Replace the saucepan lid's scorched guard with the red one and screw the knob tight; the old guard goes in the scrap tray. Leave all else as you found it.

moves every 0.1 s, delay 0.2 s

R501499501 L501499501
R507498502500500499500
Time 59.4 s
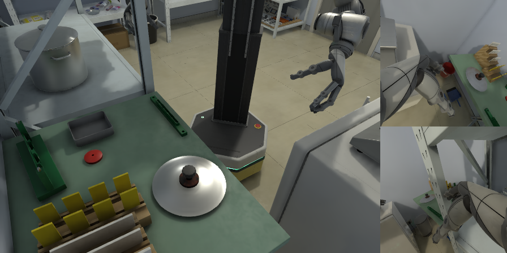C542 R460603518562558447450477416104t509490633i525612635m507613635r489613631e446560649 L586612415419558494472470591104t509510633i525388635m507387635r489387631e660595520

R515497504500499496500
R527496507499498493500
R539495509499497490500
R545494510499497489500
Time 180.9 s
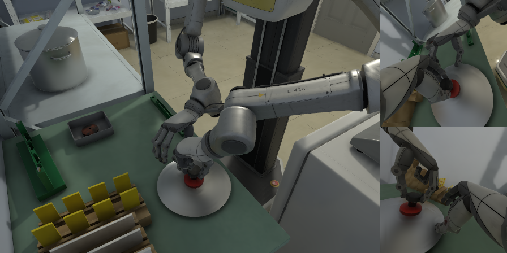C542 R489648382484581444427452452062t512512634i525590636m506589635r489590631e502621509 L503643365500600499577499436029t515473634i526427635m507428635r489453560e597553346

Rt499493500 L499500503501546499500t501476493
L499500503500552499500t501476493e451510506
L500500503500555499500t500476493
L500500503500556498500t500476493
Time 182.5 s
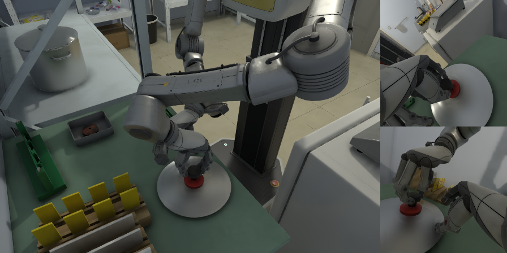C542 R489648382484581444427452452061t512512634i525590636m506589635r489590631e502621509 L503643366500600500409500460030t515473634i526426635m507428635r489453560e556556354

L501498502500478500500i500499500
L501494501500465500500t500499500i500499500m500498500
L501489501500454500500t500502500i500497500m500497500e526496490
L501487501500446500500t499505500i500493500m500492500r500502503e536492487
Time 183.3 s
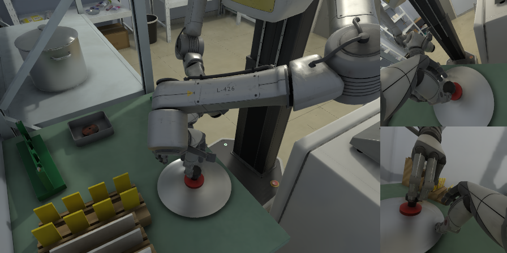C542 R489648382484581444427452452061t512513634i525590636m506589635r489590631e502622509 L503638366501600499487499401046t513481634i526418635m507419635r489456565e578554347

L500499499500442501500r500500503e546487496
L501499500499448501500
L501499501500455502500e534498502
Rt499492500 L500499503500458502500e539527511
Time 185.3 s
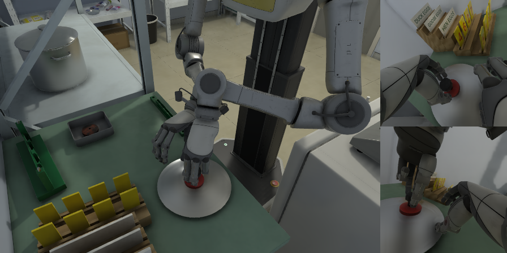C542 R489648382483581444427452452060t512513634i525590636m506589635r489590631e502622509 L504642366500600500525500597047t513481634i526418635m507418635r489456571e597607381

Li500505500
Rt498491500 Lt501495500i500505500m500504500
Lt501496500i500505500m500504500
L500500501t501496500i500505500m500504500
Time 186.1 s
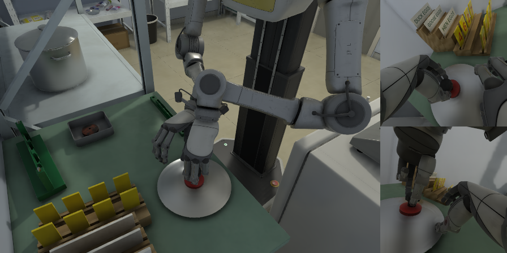C542 R489648382483581444427452452061t512512634i525590636m506589635r489590631e502622509 L504642365500600500526500597033t514476634i526426636m507427635r489456571e597607381

L500500502500516500500t501485497i499509498m500504498r500500498
L500500502500526500500t502479495i499511498m500507497r500500497e523481481
L499500501500538501500t502480495m500508497r500500497
L499500501501548500500t502478494i499513497m499509496r500500497
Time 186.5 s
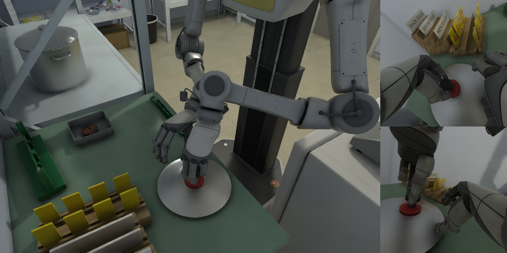C542 R489648382484581444427452452061t512512634i525590636m506589635r489590631e502622509 L504643365501600499547500589030t515473634i525426636m507428635r489456569e603602376

L499500501501553500500t502476493i499514496m499510496r500500497e528450463
L498500501501553501500t502475492i498514496r500500497
L499500502501549501500t502475492r500499497
L499500502501544500500t502475492r500499497
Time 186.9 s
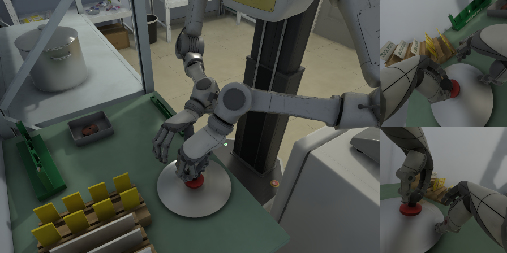C542 R489648382483581444427452452061t512512634i525590636m506589635r489590631e502622509 L503643365501600499594500535029t515473634i526427635m506429634r489456565e614583362

L499500502502540500500t502475492r500499497
L499500502502537500500t502475492
Rt499491499 L499500501501535500500t502474492r500499498
L500500501500535500500t502474492
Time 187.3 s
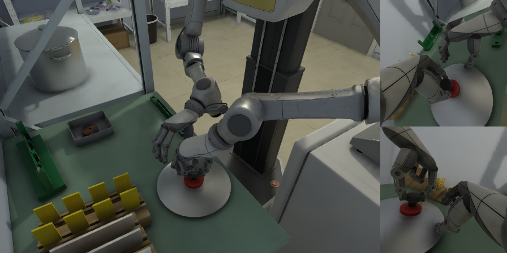C542 R489648382484581444427452452062t512512634i525590636m506589635r489590631e502622509 L503643365500600499597500475029t515473634i525427635m506429634r489455561e608561350

L500500501500533499500t502475493r499499499
Rt499492500 L500500501500532499500t502475493
L500500502501535499500t501475493r500499500
Rt499493500 L500500503501539499500t501475493i498514496
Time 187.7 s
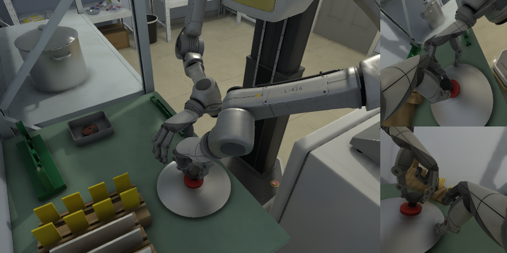C542 R489648382484581444427452452062t512512633i525590636m506589635r489590631e502622509 L503643365499600499569500428029t515473634i526427636m506429634r489454560e596550345

L499500503500546499500t501475493
Rt499493500 L499500503500553499500t501475493
L500500503500556498500t501475493e446510509
Rt499493500 L500500503500557498500t501475492
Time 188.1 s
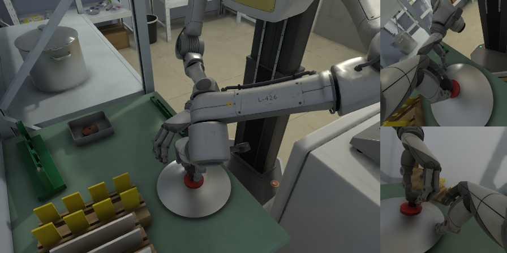C542 R489648382483581444427452452061t512512633i525590636m506589635r489590631e502622509 L503643365499600500517500401029t515473634i525427635m506429634r489453560e582555347

L500500503499557498500t501475492e449504513
L500500503499557499500t501475492
Rt499494500 L501500502499557499500t501475493e461499512
L501500502499553498500t501475493
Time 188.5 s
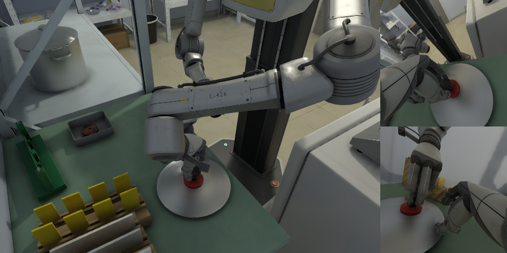C542 R489648382484581444427452452061t512512633i525590636m506589635r489590631e502622509 L503643366499600500439499420029t515473634i525427635m506429634r489453560e562556351

L500500502499534498500t501475493m501509497
Lt501475493
L500500501499503499500t500475493
Lt500475492
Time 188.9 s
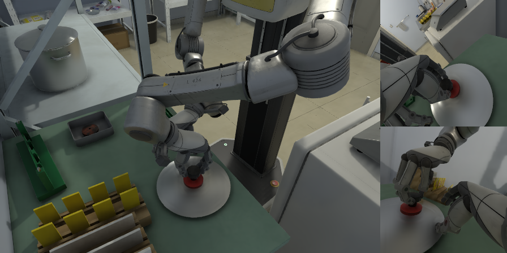C542 R489648382484581444427452452061t512513633i525590636m506589635r489590631e502622509 L503643366500600500408500460029t515473634i526427635m507429635r489453560e555555354

Rt499494501 Lt500475492
Lt500481495i499511497m500507497
L501499502500498500500t500494499i499504499m500503499
Rt499493500 L501498502500495500500t500501500i499500500m500499500
L501498502500488500500i499499500
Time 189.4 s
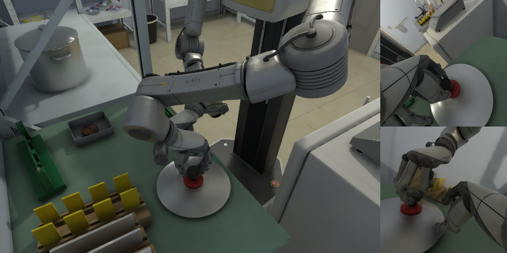C542 R489648382484581444427452452060t512513634i525590636m506589635r489590631e502622509 L503643366500600500409500459030t515474634i526427636m507428635r489453560e555555354

L501497502500478500500i500499500m500499500
Rt499492500 L501494502499465500500t500499500i500499500m500499500
L501489501499454500500t500501500i500497500m500497500e526495490
L501488500500447501500t499505499i500493500m500493500r500501503e536492487
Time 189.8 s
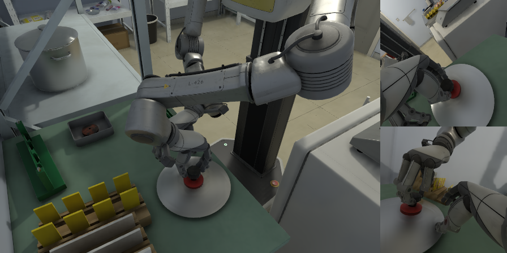C542 R489648382484581444427452452060t512513634i525590636m506589635r489590631e502622509 L503642366500600500421500439034t514476634i525426636m507427635r489453560e559555352

L500489500501443501500t499506499i500493500m500492500r500503506e543492487
L500493500501441501500t499503500r500503507
Rt499491499 L500496500500441501500r500502507
L500498499500442501500
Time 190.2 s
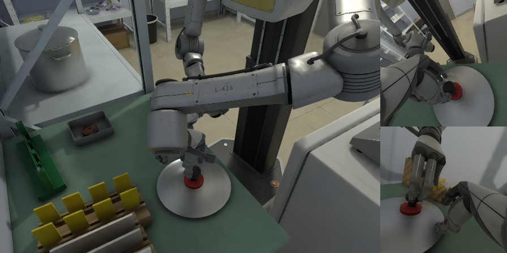C542 R489648382484581444427452452060t512513634i525590636m506589635r489590631e502622509 L503638366501600499487499401046t513481634i525419636m507420635r489456565e577552347

Rt499490499 L500499499500442501500t500499500r500500503e545486496
L500499500500449501500
L500499501500457502500
Rt499492500 L500500503500461502500e535519507
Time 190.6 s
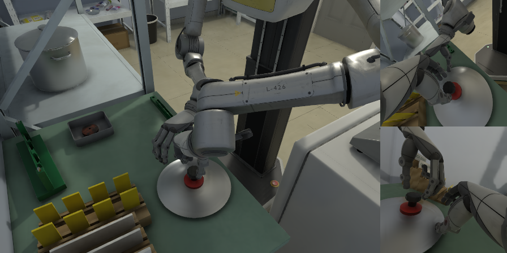C542 R489648382483581444427452452061t512513633i525590636m506589635r489590631e502621509 L503638365502600499565498424047t513481634i525418636m507418635r489457571e595547345

L501499503500459502500e542548517
Rt499493500 L502499502499456501500
L501499500499452501500
L499499500498447502500
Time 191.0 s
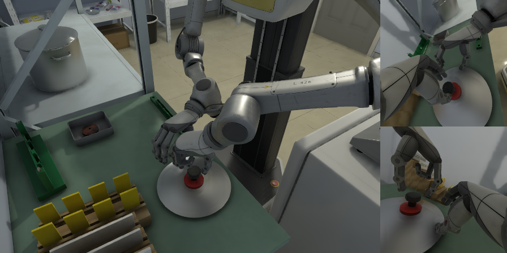C542 R489648382483581444427452452061t512512633i525590636m506589635r489590631e502622509 L503638366502600501597498475047t513481634i525418636m507418635r489457571e610561350

Rt499493500 L500500500498443501500
L501499500498441501500
Rt499494501 L500501501498443501500
L500505501498448500500
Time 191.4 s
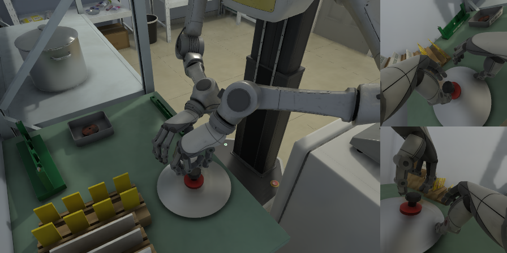C542 R489648382483581444427452452061t512513633i525590636m506589635r489590631e502622509 L503638365501600502587499550047t513481634i525418636m507418635r489457571e611587364

L500509501498458499500
L501511501498471499500
L501508501498483499500
Rt499493500 L501504501499492499500
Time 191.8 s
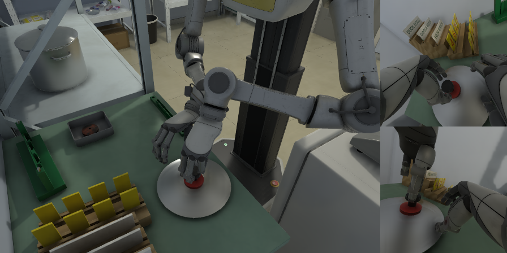C542 R489648382484581444427452452060t512513634i525590636m506589635r489590631e502622509 L503641365499600501535499594047t513481634i525418636m507418635r489457571e599603377

hold
Rt499492500
hold
Lt500497500i500504500m500502501
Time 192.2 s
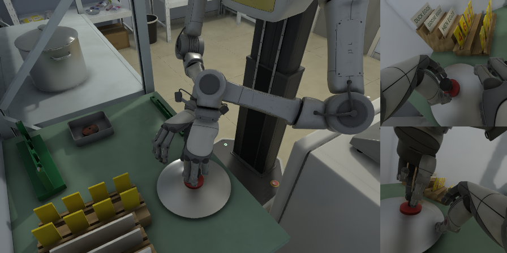C542 R489648382483581444427452452060t513514634i525590636m506589635r489590631e502622509 L504643365500600500525500597047t513481634i525418636m507418635r489457571e597605379

Rt499491500 L500499500t501495500i500506500m500504501
L500499499m500505500
Lt501496500i500506500m500506500
Lt501496500i500506500m500506500
Rt498490499 Li500506500m500505500
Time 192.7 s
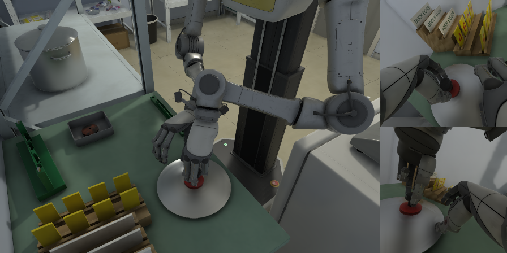C542 R489648382483581444427452452060t513514634i525590636m506589635r489590631e502622509 L504643365500600500525500597037t514476634i525423636m507423635r489457571e597605379

Lt500501500i500501500m500506500
L500500502t501492498i499505498m500504498
L500500502500502500500t502482496i499510497m499507497r500500497
L500500502500504500500t502477494i499512497m499509496
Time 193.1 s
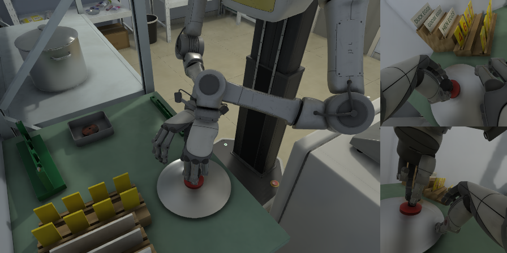C542 R489648382483581444427452452061t512513633i525590636m506589635r489590631e502622509 L503642365500600500525500597032t514476634i526427636m507428636r489457571e597605379

Rt499492500 L500500501500510500500t501482496i499510498m500507497r500500497e508491490
L500500501500519500500t501483496r500500497
Rt499493500 L499500501500531500500t501480495i498511497m500508497r500500497
L499501501500543500500t502478493i498513496m499510496r500500497e531464472
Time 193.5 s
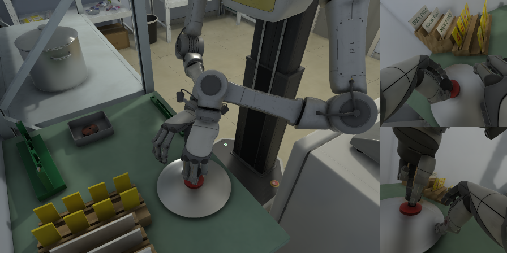C542 R489648382483581444427452452061t512512633i525590636m506589635r489590631e502622509 L503643365500600500535500593029t515473634i526427636m507428635r489457568e601601375

L499501501501551500500t502475493i498514496m499511496r500499497
Rt499493500 L499501501501554500500t502475493r500499497
Rt499494500 L499500502501552501500t502475493r500499497
L499500502501547501500t502475492r500499498
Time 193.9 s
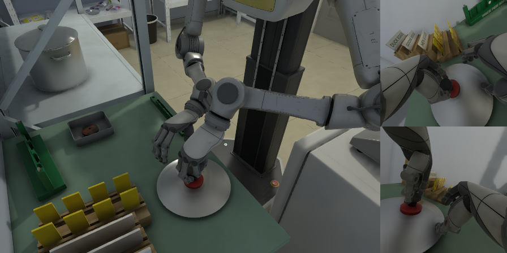C542 R489648382483581444427452452061t512513633i525590636m506589635r489590631e502621509 L503643365501600499585499553029t515473634i526428635m506429635r489456563e612584362

L499500502501542500500t502475492
L500500502501538500500t502475492r500498499
Rt499495501 L500500502501535500500t502475492
L500501501501535499500t501475492
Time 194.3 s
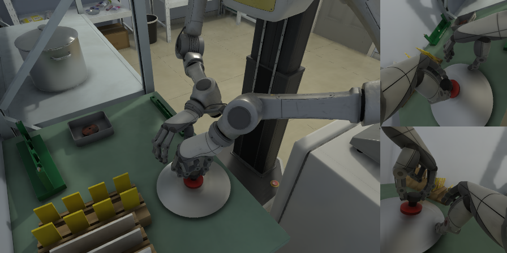C542 R489648382483581444427452452061t512512633i525590636m506589635r489590631e502621509 L503643365501600499599499489029t515473634i525428635m506429635r489455561e609562350

L500500501501534499500t501475492
L500500501500531499500t501475493
L500500502500531499500t501475493
L500500502501535499500t501475493
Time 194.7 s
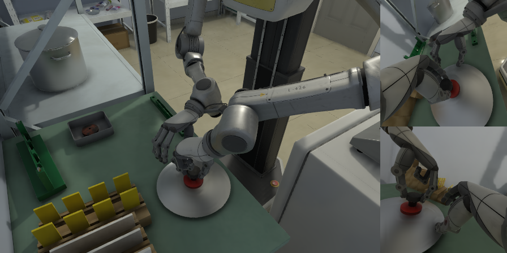C542 R489648382484581444427452452060t512513634i525590636m506589635r489590631e502621509 L503643365500600499579500438029t515473634i526428635m506429635r489453560e595547345

L500500503501541499500t501475493m500510496
L500500503500549499500t501475493
Rt499493500 L500500504500554499500t501475492e450512507
L500500504500557498500t501475492
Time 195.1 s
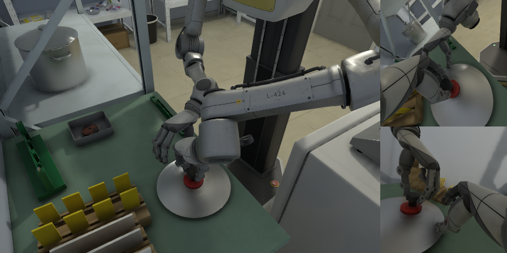C542 R489648382483581444427452452060t512513634i525590636m506589635r489590631e502621509 L503643365499600499540500408029t515473634i526428635m506429635r489453560e584551346

L500500504500558498500t501475493m500509497
L500500503500558498500t501475493e451507515
Rt499493500 L500500503499558499500t501475493
L501500503499558499500t501475492e462500513
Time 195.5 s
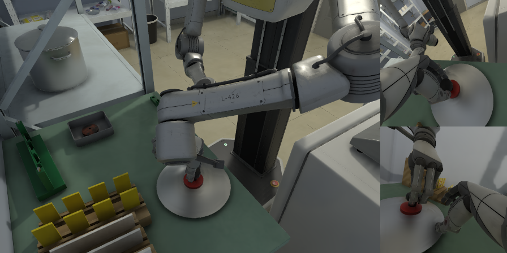C542 R489648382483581444427452452060t512513634i525590636m506589635r489590631e502622509 L503643365499600500460500408029t515474634i526428635m506429635r489453560e564554350

L501500502499547498500t500475492
Rt499492500 L500500502499525498500t500475492
Lt500475492
Lt500475493
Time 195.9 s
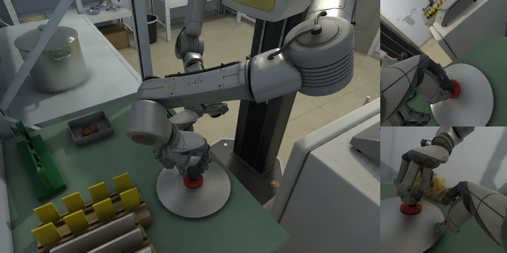C542 R489648382483581444427452452060t512513634i525590636m506589635r489590631e502621509 L503643366500600501409500458029t515473634i526428635m506429635r489453560e554553354

Lt500475493
Lt500486497i499508498m500505498
L500498502499498500500t500499500i500501500m500501500
L501498502499492500500t500500499i500499500m500499500
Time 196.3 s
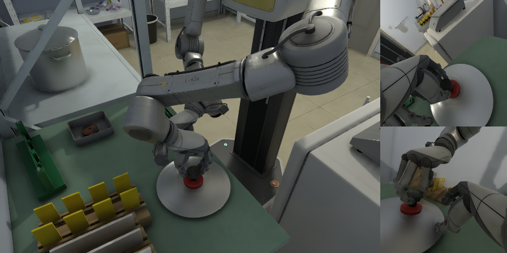C542 R489648382483581444427452452060t512513634i525590636m506589635r489590631e502621509 L503643366500600500408500460029t515473634i526428636m506429635r489453560e554553354

L501498502500484500500t500500499
L500496502500474500500i500499500m500499500
Rt499492500 L500492501500461501500t500499500i500499500m500498500e520496491
L501489501500450501500t499503500i500496500m500495500e531495488
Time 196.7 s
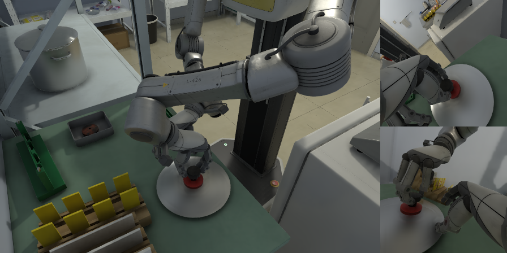C542 R489648382484581444427452452060t512513634i525590636m506589635r489590631e502621509 L503642366501600499420500440033t514476633i526426636m506428635r489453560e557554353

L501488500500444500500t499507501i500492500m500491500r500502505e540494487
Rt499491500 L501490500500442500500r500503507e545494488
L500495500500442501500t500502500r500503507e550494490
L500498500500442501500t500499500r500501506e550491492
